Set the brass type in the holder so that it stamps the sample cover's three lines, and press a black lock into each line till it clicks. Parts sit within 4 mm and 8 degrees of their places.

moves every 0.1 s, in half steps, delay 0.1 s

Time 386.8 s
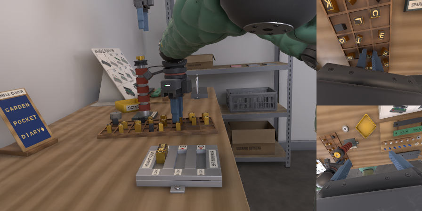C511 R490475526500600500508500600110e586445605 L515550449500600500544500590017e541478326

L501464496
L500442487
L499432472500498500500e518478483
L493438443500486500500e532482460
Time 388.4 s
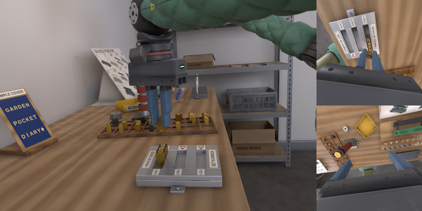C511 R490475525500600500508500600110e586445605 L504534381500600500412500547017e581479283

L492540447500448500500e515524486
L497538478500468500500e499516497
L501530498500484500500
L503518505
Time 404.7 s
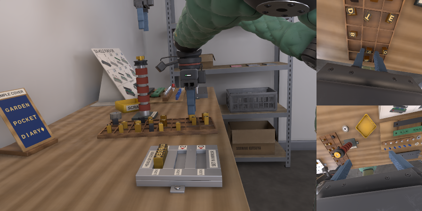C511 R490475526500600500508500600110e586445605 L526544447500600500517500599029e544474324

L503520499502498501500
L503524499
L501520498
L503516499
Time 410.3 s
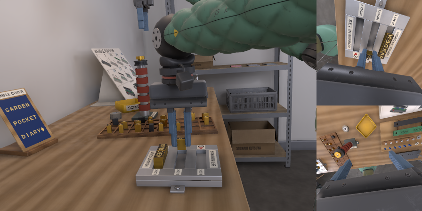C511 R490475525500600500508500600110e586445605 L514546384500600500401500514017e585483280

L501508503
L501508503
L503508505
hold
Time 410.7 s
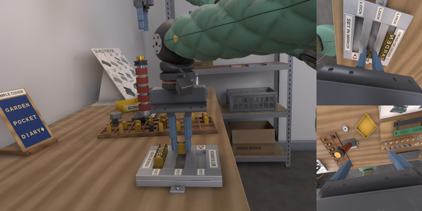C511 R490475525500600500508500600110e586445605 L514548385500600500401500514017e584484280

hold
L502496501
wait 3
L501496503500500500512
hold
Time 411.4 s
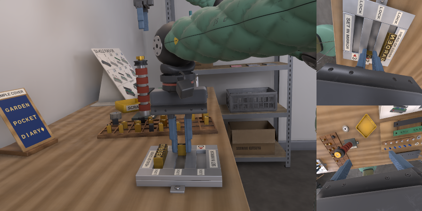C511 R490475525500600500508500600110e586445605 L514549385500600500401500514017e584485280

hold
hold
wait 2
L504482501
L503464503
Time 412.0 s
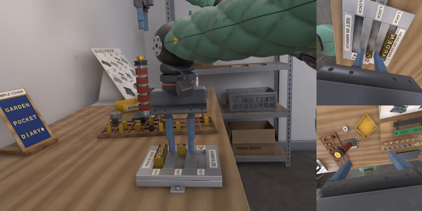C511 R490475525500600500508500600110e586445605 L514548385500600500401500514029e584484280

L506448521500496500500e485474514
L509442543500492500500e470464528
L516452575500492500500e450460545
L518472599500492500500e432460560
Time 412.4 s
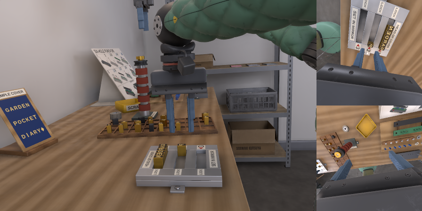C511 R490475525500600500508500600110e586445605 L515538391500600500401500510029e582480282

L520486614500490500500
L522492621500490500500
L523496621500490500500e417468586
L524498619502490501500e422468590
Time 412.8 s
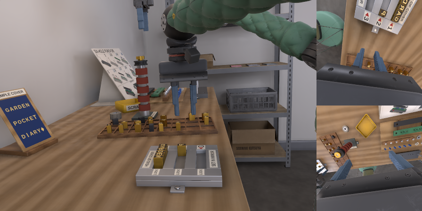C511 R490475525500600500508500600110e586445604 L519536415500600500400500503029e568472296

L524498619502490501500e424468597
L525498618500492500500e426472602
L521498614500492500500e432476604
L520502607502490501500e439484602
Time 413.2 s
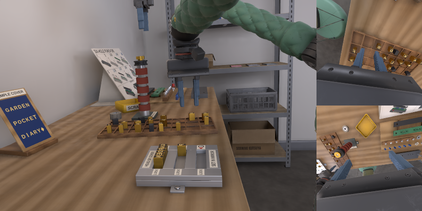C511 R490475526500600500508500600110e586445605 L524536440500600499400500496029e553463316

L518510592502490501500e448494588
L516520573502490501500e457502574
L510526541502492501500
L503524511502494501500
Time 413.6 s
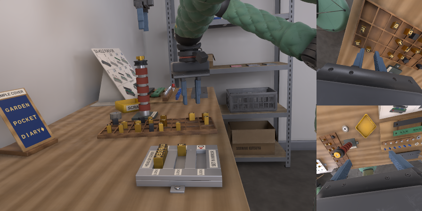C511 R490475526500600500508500600110e586445605 L527539459500600500401500489029e543460335

L503518499
L503510497500498500500
hold
hold
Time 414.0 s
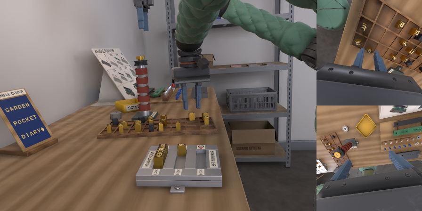C511 R490475526500600500508500600110e587445605 L527543459500600500401500486029e541461337

hold
hold
hold
hold
L501498496
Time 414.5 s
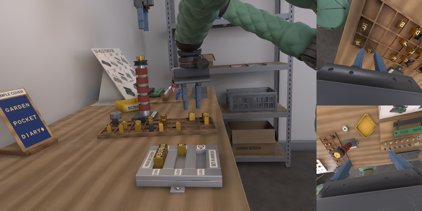C511 R490475526500600500508500600110e586445605 L527543459500600500401500486029e541461337

L502498494
L502498494
hold
hold
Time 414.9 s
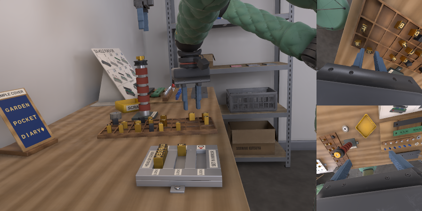C511 R490475526500600500508500600110e586445605 L527543459500600500401500486029e541461336

L501510498500506500500
L501520498500510500500
L501524498500508500500
L501522498
L503514499
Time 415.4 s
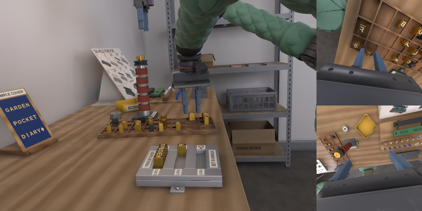C511 R490475526500600500508500600110e586445605 L527548459500600500400500491029e540465337

L503506499
hold
L503500499
L501498498502500501471
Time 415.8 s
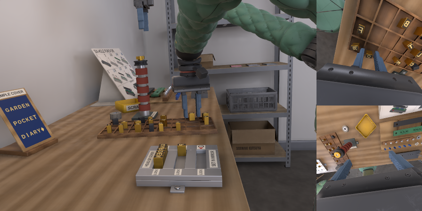C511 R490475526500600500508500600110e586445605 L527550459500600500400500491029e539465337

hold
hold
hold
hold
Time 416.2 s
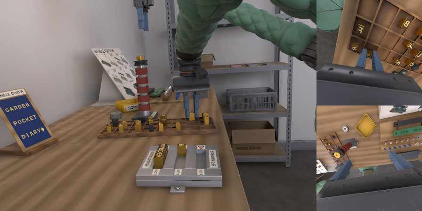C511 R490475526500600500508500600110e586445605 L527550459500600500400500492017e539466336

hold
L503482499e501494504
L503464497e506486502
L501444485e514480490
L497432470
L492436441500502500500
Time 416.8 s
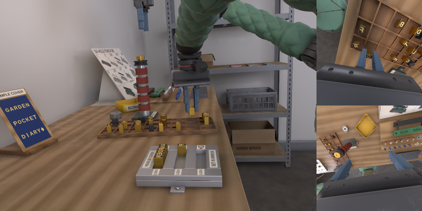C511 R490475526500600500508500600110e587445605 L527543458500600500400500492017e542462335

L489454412500506500500
L483470391500508500500e551522409
L483486385498508499500e555526409
L483496385498508499500e556534413
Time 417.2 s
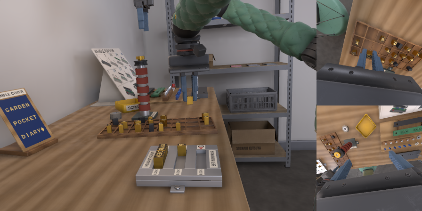C511 R490475526500600500508500600110e586445605 L523533438500600501400500496017e555463314

L482498382500508500500e559542416
L481498384500508500500e562538419
L482498387500508500500e562538428
L484498388500506500500e562540434
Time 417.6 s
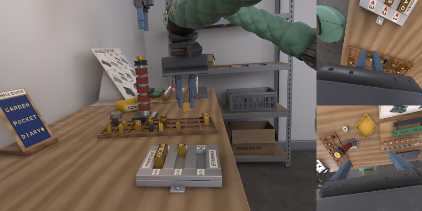C511 R490475526500600500508500600110e586445605 L519533413500600501400500502017e570471294

L484498388497506501500e562538438
L483504391497508501500e557538447
L484514400498508499500e550538455
L487530424500508500500e536538468
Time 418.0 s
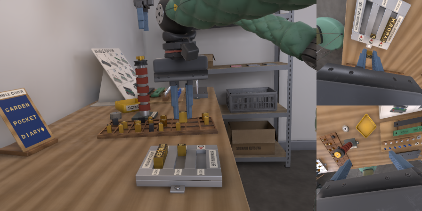C511 R490475525500600500508500600110e586445605 L515534392500600501400500507017e581477284

L492540449499508502500e521528482
L497538476497506501500e505520491
L501530496498506499500e488512504
L502518507500504500500
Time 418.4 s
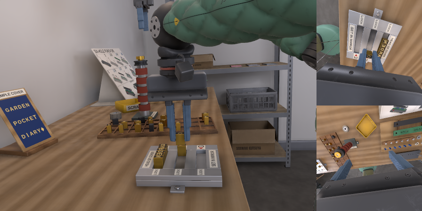C511 R490475525500600500508500600110e586445605 L513542379500600501401500512017e589484278

L503508505
L503500503
hold
hold
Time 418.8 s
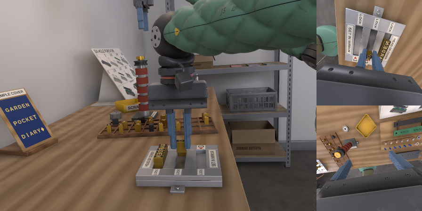C511 R490475525500600500508500600110e586445605 L513545380500600501401500514017e588485278

hold
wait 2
L503496505
hold
L503496505
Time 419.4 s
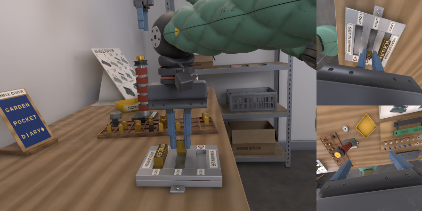C511 R490475525500600500508500600110e586445605 L513545380500600501401500514017e588485278

hold
hold
hold
L501500503
L503504503
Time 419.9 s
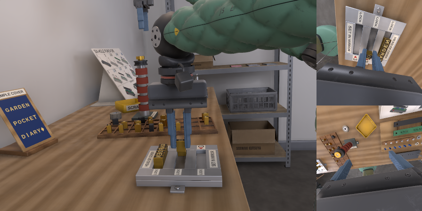C511 R490475525500600500508500600110e586445605 L513545381500600501401500514017e587485278

L503506503
L501508503
L501508503
L503508505
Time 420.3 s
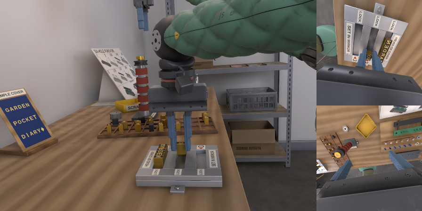C511 R490475525500600500508500600110e586445605 L513547381500600501401500514017e587485278

L504506506
hold
hold
hold
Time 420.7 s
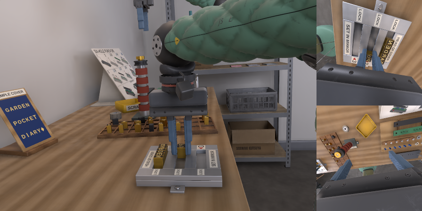C511 R490475525500600500508500600110e586445605 L513549382500600501401500514017e587486278

L502496501500500500512
hold
hold
L501498503
hold
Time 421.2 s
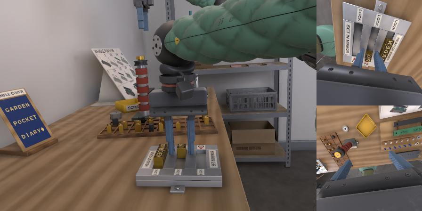C511 R490475525500600500508500600110e586445605 L513549381500600501401500514029e587486278

hold
hold
L504480501
L503464505500498500500
L497446522500486500500e477472520
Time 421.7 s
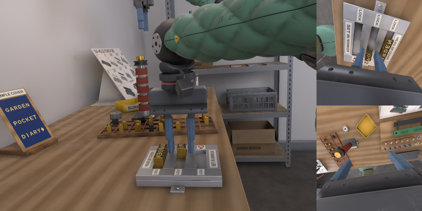C511 R490475525500600500508500600110e586445605 L513547382500600501401500514029e587486278

L490442543498472499495e460458533
L484454575498456499500e434454554
L477472602500442500500e415456573
L473486615500434500500e407456585
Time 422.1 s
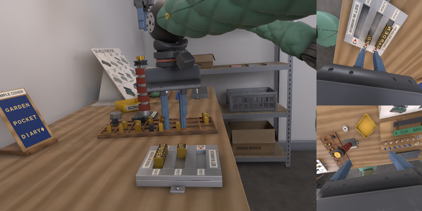C511 R490475525500600500508500600110e586445605 L511537393500600500401500488024e580478285

L472492619500430500500e406458593
L472494617500430500500e411460599
L473496620501428503500e415464605
L473498622501426503500e420468610
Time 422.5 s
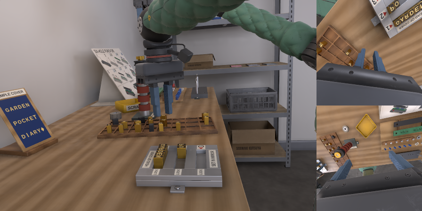C511 R490475525500600500508500600110e586445605 L503536422500600500424500436024e558466309

L473498622502426501500e425470614
L473500615500428500500e433472615
L475502608500430500500e441480609
L478510592502440501500e450492595
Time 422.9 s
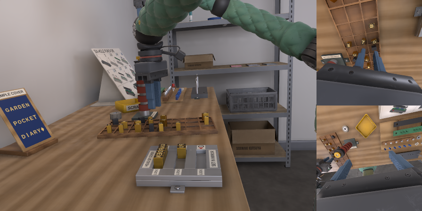C511 R490475526500600500508500600110e586445605 L498536444500600499461499408024e548460326

L485518571502452501500e461500575
L492524537502468501500
L498526512502484501500
L500518500502494501500
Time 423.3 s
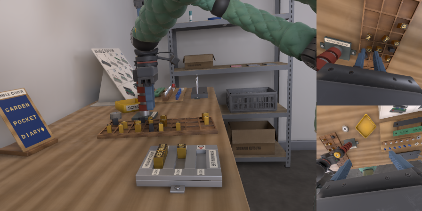C511 R490475526500600500508500600110e586445605 L495541457500600500491500400024e540457342

L503508499
hold
L503498499
hold
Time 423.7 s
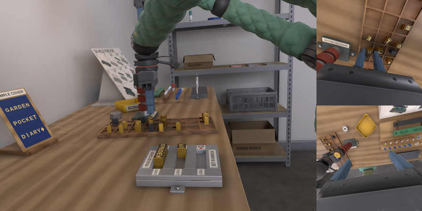C511 R490475526500600500508500600110e587445605 L495543457500600500493500400024e539459342

hold
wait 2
L501498496
L502498492
hold
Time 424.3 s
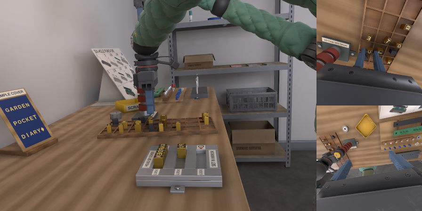C511 R490475526500600500508500600110e587445605 L495543457500600500493500400024e540459342

hold
hold
L502508501499494502500
L502520501499490502500
L503524499500492500500
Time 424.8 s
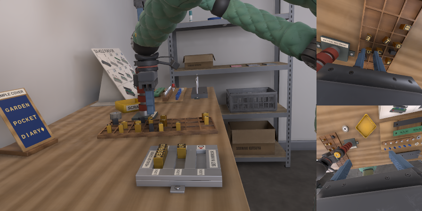C511 R490475526500600500508500600110e587445605 L495544457500600500494500400024e540459341

L501522496
L501516496e491512510
L503508499
L503500499
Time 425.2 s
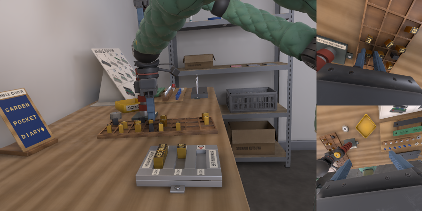C511 R490475526500600500508500600110e587445605 L495550456500600500498500400024e539460342

hold
L501498498500500500476
hold
hold
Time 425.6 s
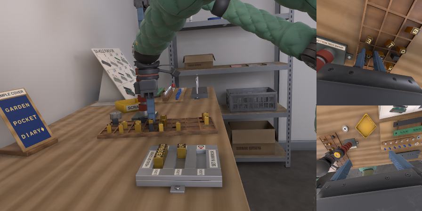C511 R490475526500600500508500600110e587445605 L495550457500600500498500400024e539461342

hold
hold
hold
L503482497
L504464495
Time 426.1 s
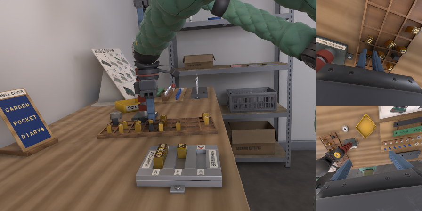C511 R490475526500600500508500600110e587445605 L495549457500600500498500400017e539460342

L505442485
L507432471500502500500e518482478
L516436440500514500500e530488453
L523450411500528500500e539504425
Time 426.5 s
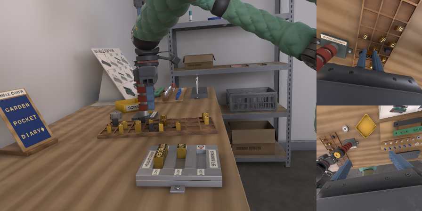C511 R490475526500600500508500600110e587445605 L496538452500600500496500400017e542457339

L527470391500546500500e545524407
L527486385500560500500e548534406
L527496385498568499500e550542407
L528498383498572499500e556546407
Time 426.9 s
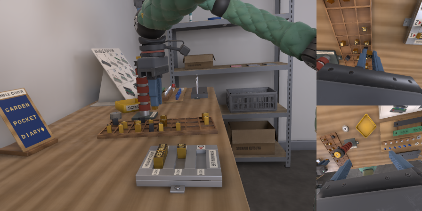C511 R490475526500600500508500600110e587445605 L502533427499600500454500411017e556461313

L528498383498574499500e562546409
L528498383498576499500e564548414
L527496385498576499500e566548421
L527500385498576499500e571550424
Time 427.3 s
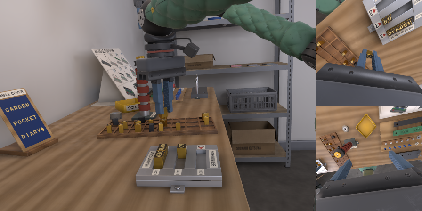C511 R490475525500600500508500600110e587445605 L507533405500600500418500443017e568468297

L526506389500576500500e570550434
L524514401500572500500e565550441
L521528423498562499500e547544459
L515540448498548499500e527536475
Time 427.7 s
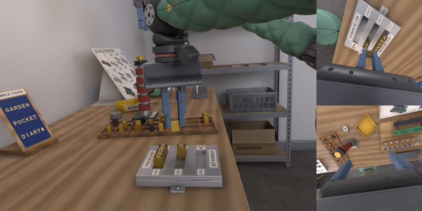C511 R490475525500600500508500600110e586445605 L512537380500600501400500498017e588481279

L508540475498532499500e508524490
L503530497499516502500e493512502
L503518505
L503508505500502500500
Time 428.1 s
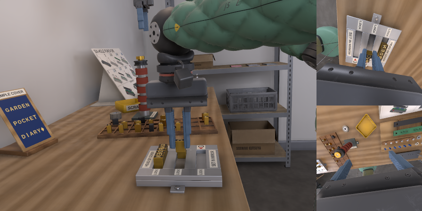C511 R490475525500600500508500600110e586445605 L513544377500600500401500514017e590485277

hold
hold
hold
hold
hold
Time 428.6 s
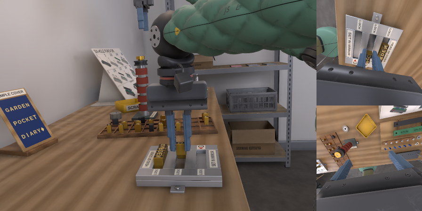C511 R490475525500600500508500600110e586445605 L513545377500600500401500514017e590485277

L503496503
L502496507
hold
hold
hold
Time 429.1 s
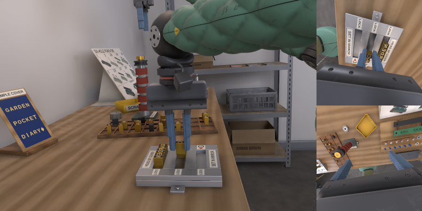C511 R490475525500600500508500600110e586445605 L513545378500600500401500514017e589485277

hold
L503500503
L503506505
L503508505
L503508503
L503508503
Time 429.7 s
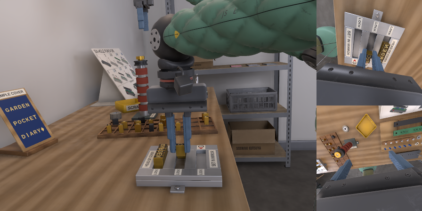C511 R490475525500600500508500600110e586445605 L513546378500600500401500514017e589485277

L503508505
L503504505
hold
hold
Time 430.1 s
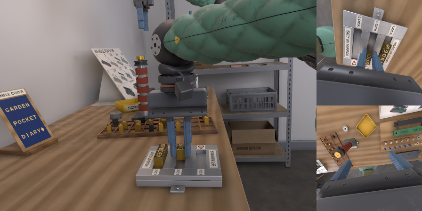C511 R490475525500600500508500600110e586445605 L513549379500600500401500514017e588486277

L501498503500500500512
hold
hold
hold
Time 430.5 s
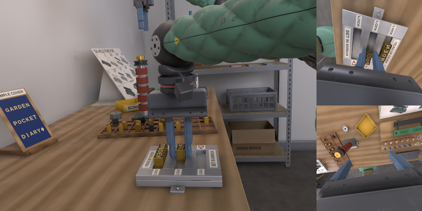C511 R490475525500600500508500600110e586445605 L513549379500600500401500514029e588486277

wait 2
L504480501
L501464504
L494446519499498502500
L485440539e460462533
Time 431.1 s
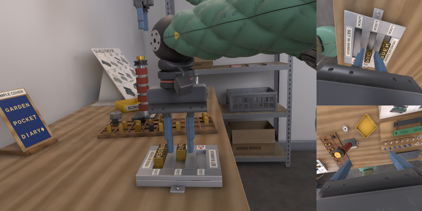C511 R490475525500600500508500600110e586445605 L513544379500600500401500514029e587484278

L469452568500498500500e431454555
L457472591500496500500e411458572
L451486606500496500500e401466585
L449494610e401472592
